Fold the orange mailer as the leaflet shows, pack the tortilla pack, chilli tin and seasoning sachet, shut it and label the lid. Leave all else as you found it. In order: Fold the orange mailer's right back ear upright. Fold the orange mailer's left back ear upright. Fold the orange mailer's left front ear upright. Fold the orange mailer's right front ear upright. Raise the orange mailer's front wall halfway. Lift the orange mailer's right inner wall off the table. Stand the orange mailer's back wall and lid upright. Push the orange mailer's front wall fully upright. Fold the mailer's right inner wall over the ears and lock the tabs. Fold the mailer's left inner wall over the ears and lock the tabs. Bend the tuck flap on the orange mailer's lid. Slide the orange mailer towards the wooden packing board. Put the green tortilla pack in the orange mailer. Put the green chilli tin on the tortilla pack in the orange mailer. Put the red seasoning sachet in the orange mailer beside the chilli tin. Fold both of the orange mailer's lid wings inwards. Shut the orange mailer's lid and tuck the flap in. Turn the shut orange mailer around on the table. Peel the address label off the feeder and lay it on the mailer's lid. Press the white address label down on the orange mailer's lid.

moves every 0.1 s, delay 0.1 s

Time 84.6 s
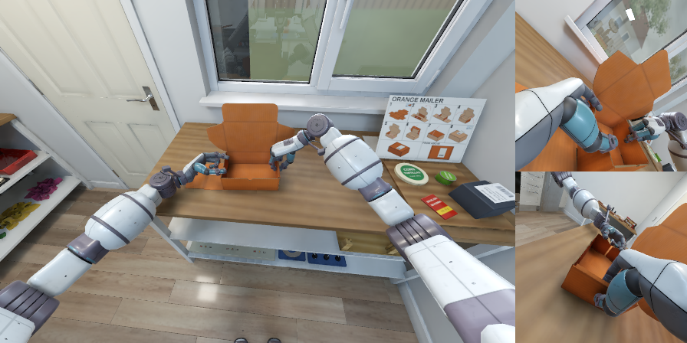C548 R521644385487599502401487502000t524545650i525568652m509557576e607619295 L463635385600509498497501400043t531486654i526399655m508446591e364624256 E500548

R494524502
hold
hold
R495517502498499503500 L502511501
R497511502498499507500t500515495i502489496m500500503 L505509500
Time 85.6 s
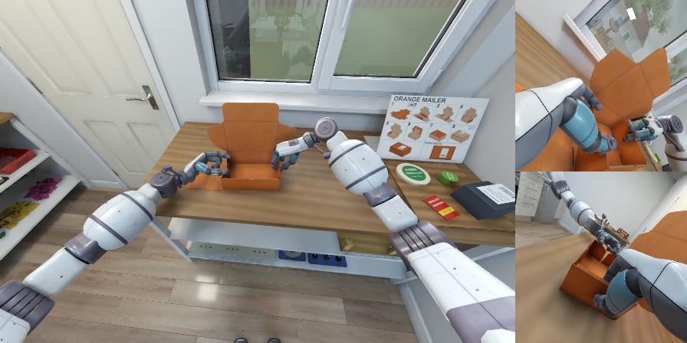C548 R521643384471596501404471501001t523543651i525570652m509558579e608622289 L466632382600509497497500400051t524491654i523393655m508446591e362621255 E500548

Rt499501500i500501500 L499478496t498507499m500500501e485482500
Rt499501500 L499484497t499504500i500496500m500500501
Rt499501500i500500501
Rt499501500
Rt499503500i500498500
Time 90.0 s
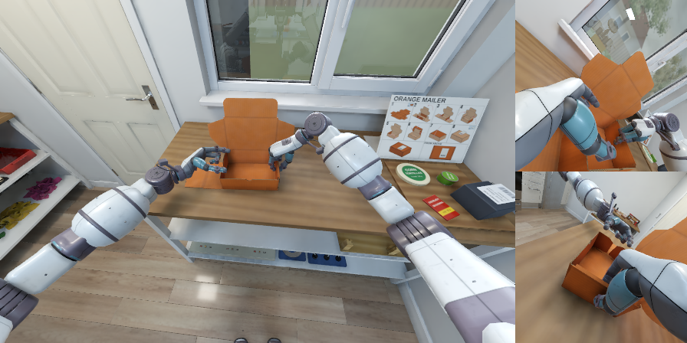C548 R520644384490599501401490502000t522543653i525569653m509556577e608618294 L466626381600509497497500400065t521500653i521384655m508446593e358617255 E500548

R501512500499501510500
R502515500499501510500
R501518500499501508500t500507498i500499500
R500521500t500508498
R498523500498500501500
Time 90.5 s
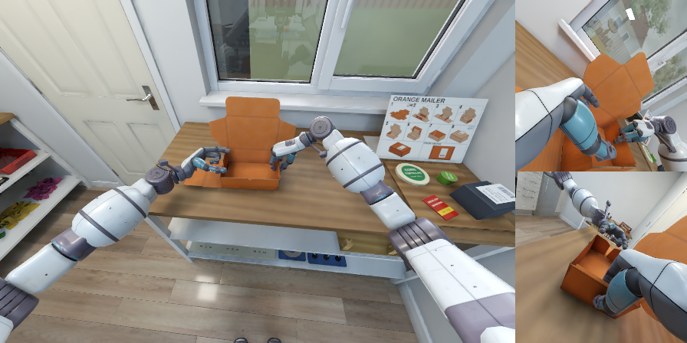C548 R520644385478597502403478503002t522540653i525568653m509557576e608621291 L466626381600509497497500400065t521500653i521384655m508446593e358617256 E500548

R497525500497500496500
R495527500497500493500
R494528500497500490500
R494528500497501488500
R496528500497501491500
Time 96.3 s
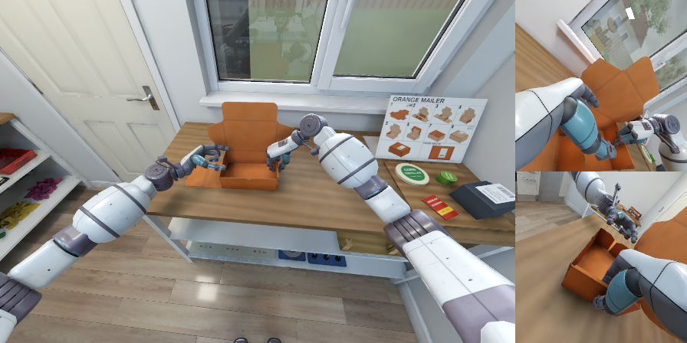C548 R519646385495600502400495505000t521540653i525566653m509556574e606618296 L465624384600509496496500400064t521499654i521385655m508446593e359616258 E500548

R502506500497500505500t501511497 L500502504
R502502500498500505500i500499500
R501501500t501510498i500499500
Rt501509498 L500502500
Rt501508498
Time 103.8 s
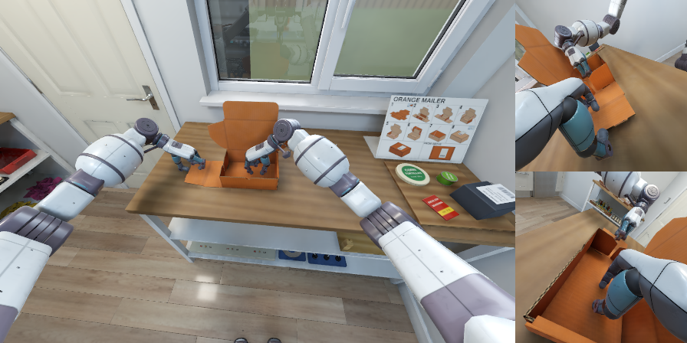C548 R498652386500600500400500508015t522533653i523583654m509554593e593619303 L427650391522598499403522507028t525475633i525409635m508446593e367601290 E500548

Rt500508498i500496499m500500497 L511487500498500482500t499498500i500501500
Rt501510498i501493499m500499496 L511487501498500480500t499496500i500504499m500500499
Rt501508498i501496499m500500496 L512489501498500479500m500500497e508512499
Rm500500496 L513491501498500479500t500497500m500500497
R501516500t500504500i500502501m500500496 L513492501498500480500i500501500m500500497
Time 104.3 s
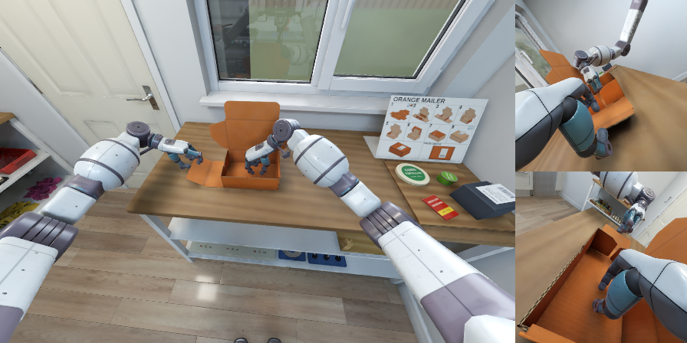C548 R497652386501600500400501508010t522535652i524577653m509554588e592619303 L430641390552586497415552506024t524474632i525413634m508446590e369606288 E500548

Rt500503500m500500496 L513495502498500482500t500496501i500502500m500500498
Rt500504500i500500501m500500496 L514500501498500485500i500503499m500500497
Rt500503500i500502501m500500497 L514507501t500497501i501503499
Rt500501500m500501498 L514512501499500498500t500498502i500504499m500500497
Ri499504501m500501501 L513515502500501504500t500499504i500504500
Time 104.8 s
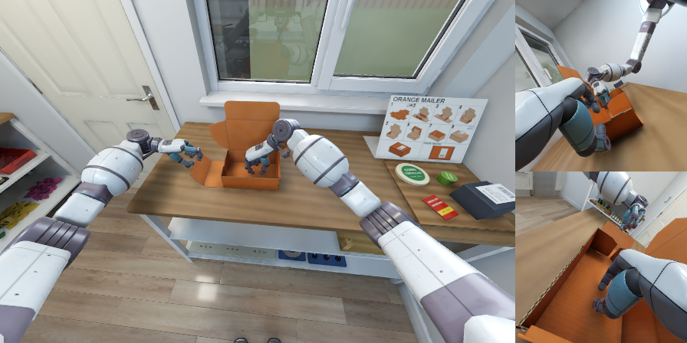C548 R497652386500600500400500508009t522535653i524576653m509554582e592619303 L434638390566575496425566505012t524463627i526416633m508446586e373610289 E500548

Rt499500500i499505501m500500503 L511517501500501507500t500501505i500504500m500500498
Rm500500504 L510517501499501509500t500503506i500504499
Rt500499500m500500504 L508517502499500509500t500504507i501505499
Ri499505501m500500503 L502505504500500508500t501496500i501506499
Rm500500503 L499503502500500507500t501493498i501506499
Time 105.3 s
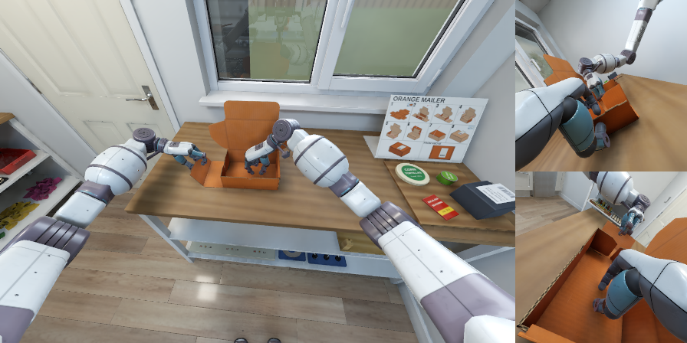C548 R497652386500600500400500508010t522535652i524577653m509554587e592619303 L437643390555584497416555506007t525462632i527424633m508446584e372609288 E500548

L499504502500500507500t500492498i501506499m500500499
Rm500500502 L499504502500500507500t500491498i500505499e494492500
Rt500501500i500503501m499500500 L499504502500500507500t500491498i500504500m500500499e494492500
Rt500502500m500500498 L499504502500500505500t501490497i501504499e495494500
Ri500502501m500500497 Lt501489496i501505499m500500499e498498500
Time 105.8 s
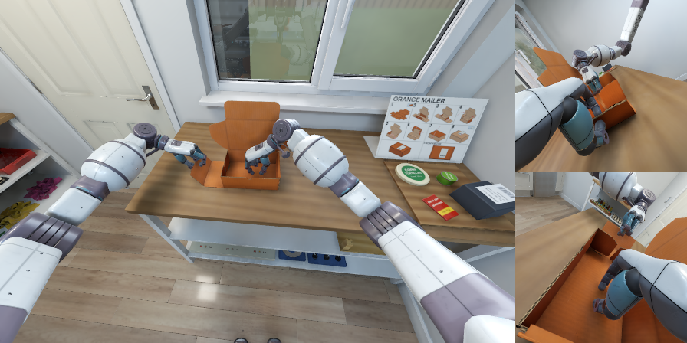C548 R497652386500600500400500508010t522535652i524577653m509554589e592619303 L436644390544590497411545506000t525457632i528432632m508445583e370606289 E500548

Rm500500496 L502499502499500502500t501489496i501505499m500500499
L506490502499500504500t501489496i501505499m500500499
Ri499503501m500500498 L510482501500500507500t501488495i501506498
Rt499501500i499504501 L514478501500499509500t501488495i501507498m500500499
Rm500500501 L517477501500500510500t501487494i501509496
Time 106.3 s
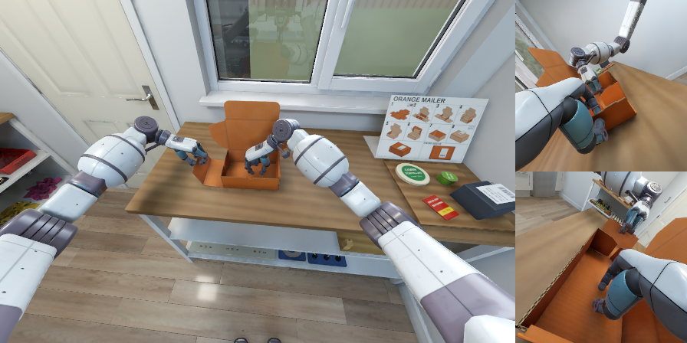C548 R497652386500600500400500508010t522535652i524576653m509554585e592619303 L439638390536593498407536506000t525453632i529434632m508444581e368602290 E500548

Rt499500501i499505502m500500502 L521477501500500511500t501486493i501510495m500500498
L525479502501500511500i502511494
Ri499504501m500500502 L529482502501500511500t502485493
Ri499505501 L532486501500500511500
Rm500500502 L534490501500501511500e511488519
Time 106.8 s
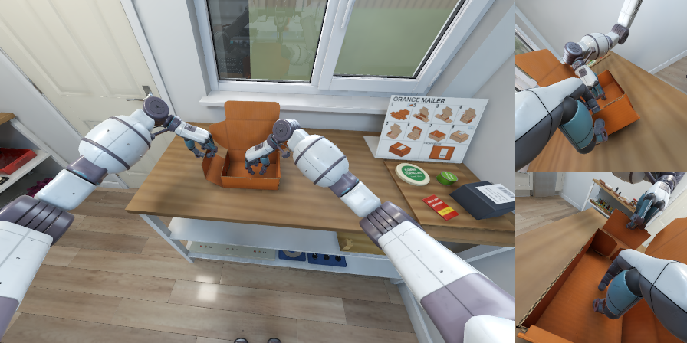C548 R497652386501600500400501508010t522535653i524577653m509554587e592619303 L450627389516599499401516506000t524454633i528433634m509444579e369596296 E500548

Rt500499500i499505501 L536494501500501511500e513489520
Rm500500502 L537496501500501510500
Ri499506501 L531499502500500508500
Ri499506502m500500502 L518502503
Ri499505502
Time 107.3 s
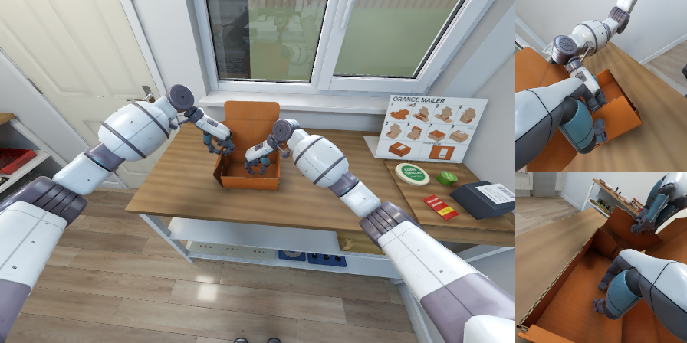C548 R497652386500600500400500508010t522536652i524577653m509554590e592619303 L464623388499600501400499506000t524454633i527431635m509444579e374591305 E500548

Rt500502500i500502501m500500499 L499506504499501499500t502485493i503515490
Rt500501500m500500497
Ri500504501m500500497
Rt500500501i499505501
Rt500499501 L502504503499501498500t501492497i501509495
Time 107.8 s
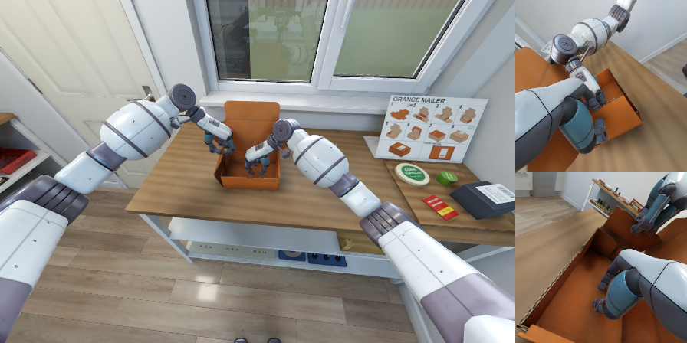C548 R497652386500600500400500508010t522536652i524577653m509554587e592619303 L464623388499600501400499506000t525454633i529431635m509444579e375591305 E500548

Rm500500501 L503501503499501495500t500499500i500501500
Rm500500502 L503497504499501493500t500501500i500499500
Ri499505502 L500492504499501492500
Rm500500502 L495486504499500491500t500501499i500499499
L489482504499500489500
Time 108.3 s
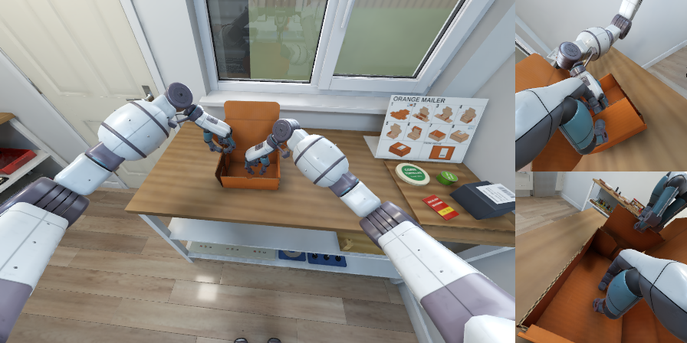C548 R497652386500600500400500508010t522535653i524577653m509554589e592619303 L464619388509600500401509507000t525456633i529430635m509444579e374592303 E500548

L486486506499499488500t500504500i500496500
Rm500500501 L487497509499497487500t500510502i499491500m500501506
Ri499506501 L484507509498496488500t500512501i498488500m500502509
L474509507499498492500t499512501i497488500m500502509
L462504505t499510500i497489500m500500507e485495489
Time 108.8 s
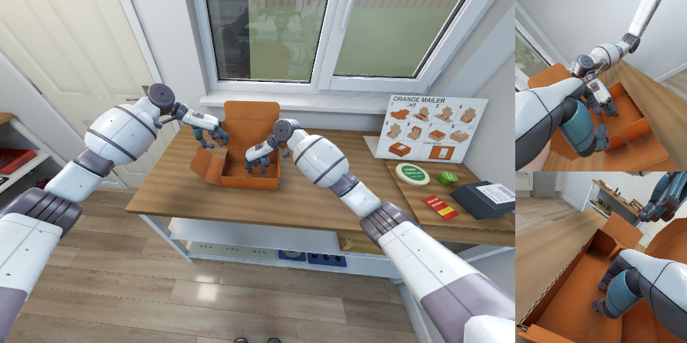C548 R497652386500600500400500508009t522536652i524577653m509554591e592619303 L455616391529596500404529503018t524470634i526416635m508447589e370596298 E500548

L453500502500501502500t500508501i498492500m500499505
Rt499498501 L447500501499502504500t500503499i499495500
L447500501499503504500t500501499
L447502502499502504500
L447504503500501504500
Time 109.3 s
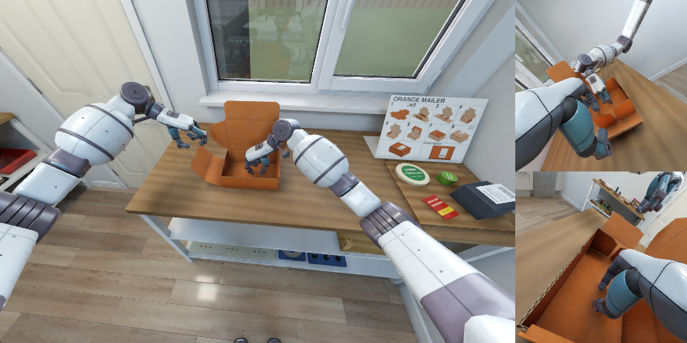C548 R497652386501600500400501508009t522536653i524577653m509554591e592619303 L428615391524597499403524506027t524475633i525409635m508446592e362590293 E500548

L447508503500501503500e488488493
L447511504e490489495
L457510504499500502500
L477507504
hold
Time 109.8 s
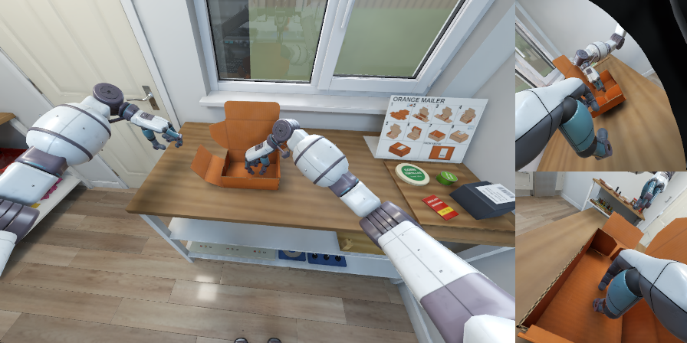C548 R497652386501600500400501508009t522535653i524577653m509554591e592619303 L409618392522598499403522506027t524475633i525409635m508446592e358586290 E500548

hold
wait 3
L499503502
hold
hold
L500502502
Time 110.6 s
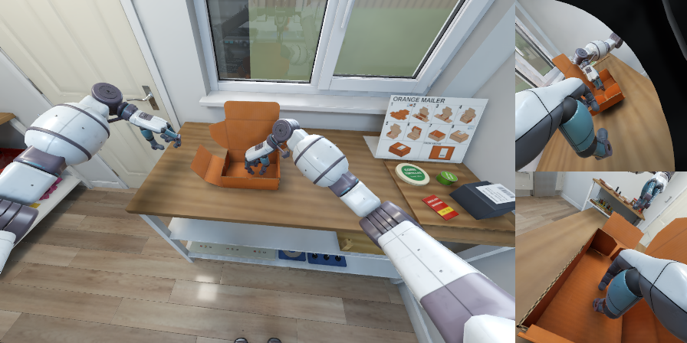C548 R497652386501600500400501508009t522536653i524577653m509554591e592619303 L409618391521598499402521506027t524475633i525409635m508446592e358586290 E500548

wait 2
Lt500502504i499496505
Lt500511514i497485515
Lt502524519i497472517
Lt499530514i499469510
Lt498525505i500482503
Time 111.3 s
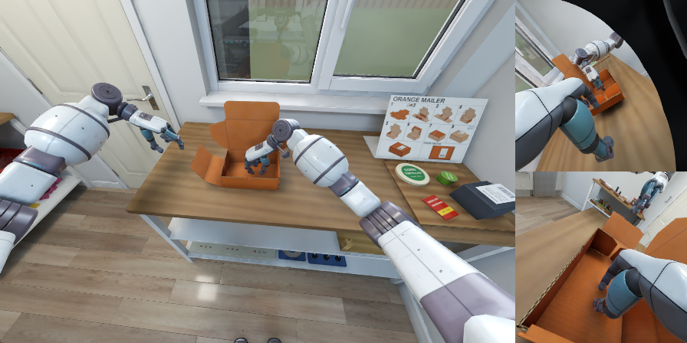C548 R497652386501600500400501508009t522536653i524577653m509554591e592619303 L409618391521598499402521506066t525498653i521379653m508446592e358586290 E500548

Lt497514500
Lt498506499i500498500
Lt499503499
Lt500498500i500501500
L500507503500501499500t500496501i500504501
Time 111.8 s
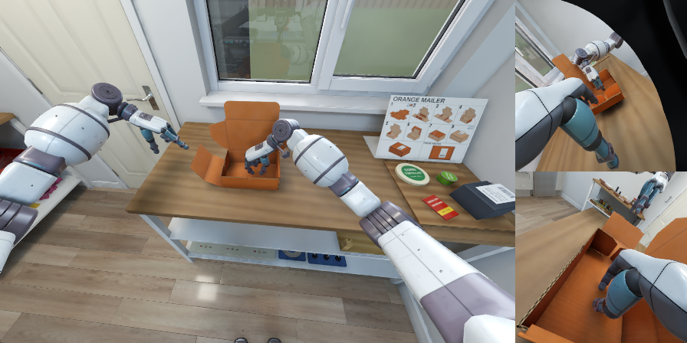C548 R497652386501600500400501508009t522536653i524577653m509554591e592619303 L409618391521598499402521506082t522512652i521374654m508446592e358586290 E500548

L500513504500501498500t500496501i500501500
L500518503499500498500t500497501i500499500
L500519502499500498500t500498500i500498499
L503519500499500497500t500495500i500501499
L506519500500500497500t500494501i500505501m500500499
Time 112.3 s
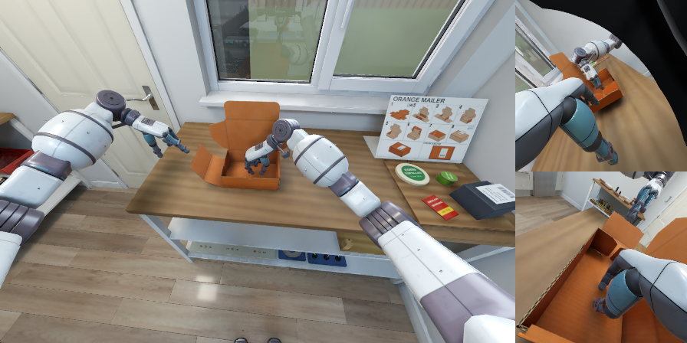C548 R497652386501600500400501508009t522536653i524577653m509554591e592619303 L410625391525597498403525507074t522506653i522379655m508446592e360590290 E500548

L515520500500500496500t499500500i499500500m500500501
L523520500500500494500t500498500i500502500
L530514500499500491500t500497499m500500501
L531508500499500488500i500502499e509516499
L533502500499500485500t500497500i500503500e510516499
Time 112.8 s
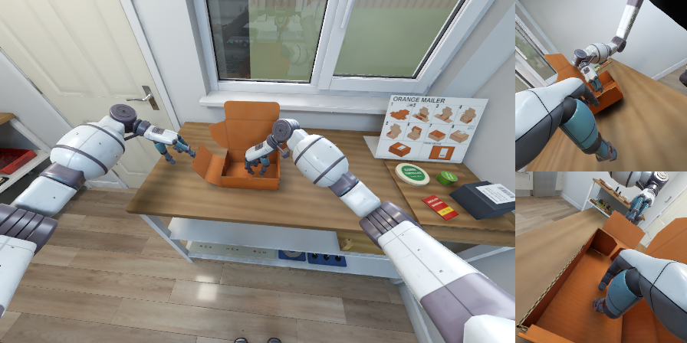C548 R497652386501600500400501508009t522536653i524577653m509554591e592619303 L422631390537593497407537507066t522501653i522383655m508446593e363597289 E500548

L534501500499500484500t500494501i500505501m500500499e511519499
L534499501499500485500t500484501i501515501m500500496e513520499
L535499501499500486500t500479500i501519500e514519499
L534497501499500488500t501476499i502522499m500500496
L533498500499500490500t501474496i502524496m500500496
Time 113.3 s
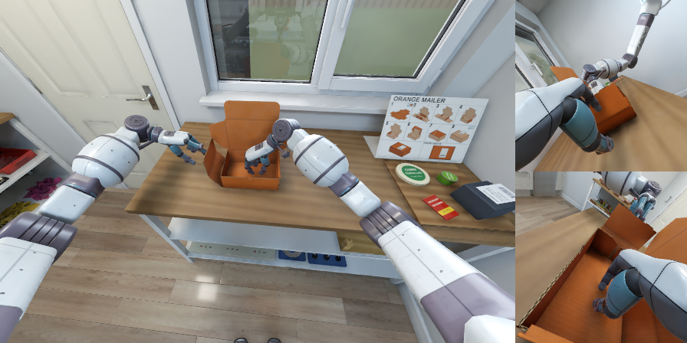C548 R497652386501600500400501508009t522536653i524577653m509554591e592619303 L442629389560580496420560506027t522475653i523410655m508445588e370606289 E500548

L530501500499499493500t499510499i498488499m500500504
L528503500499500495500t499507500i497489500
L525505501t499511501i497483500
L524504501500500498500i498493500
L520505501t500505500i499491500e504504500
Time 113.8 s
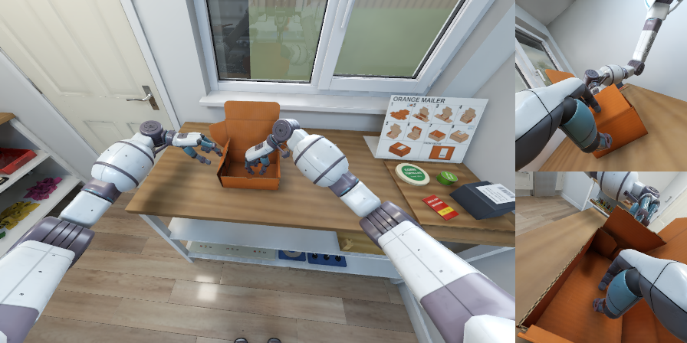C548 R497652386501600500400501508009t522536653i524577653m509554591e592619303 L454629388565576495424565506037t521480653i521399654m508445593e375612289 E500548

L517505501500499501500t500502500i499496500
L513504502500500502500t500502500i500498500
L512505501500500503500t500498500i501499500
L511505502500500504500i501505500
L510504502500500504500t500497500i501507500
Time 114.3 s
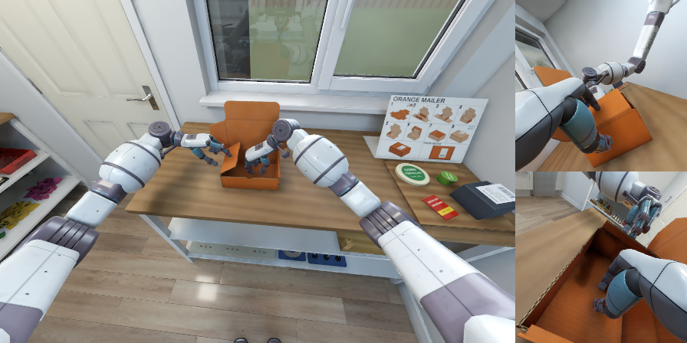C548 R497652386501600500400501508009t522536653i524577653m509554591e592619303 L461630387562578496422562505040t521481653i521396654m508445593e376612290 E500548

L509503502500500504500t500496500
L508504502500500505500i500505500
L507505502500500506500t500497500i500505500
L506504502500500506500t500497500i500504500
L505504501500500506500t500497500i500504500
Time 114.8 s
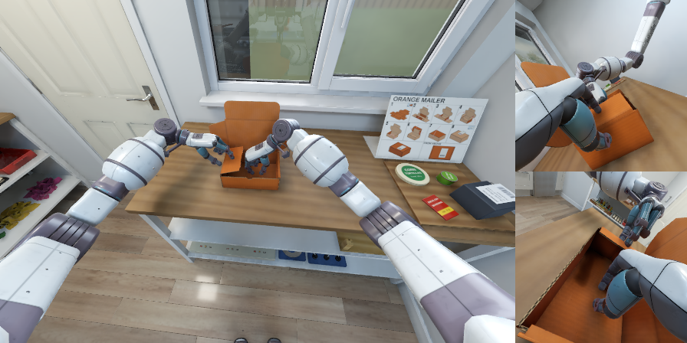C548 R497652386501600500400501508009t522536653i524577653m509554591e592619303 L465631387554584496416554506030t521476653i521406654m509445593e376611291 E500548

L504504501500500506500t500497500i500504500
L504505502500500506500t500497500i500504500
L504504503500500506500t500497500
L503504503500500505500t500497500i500504500
Lt500501500
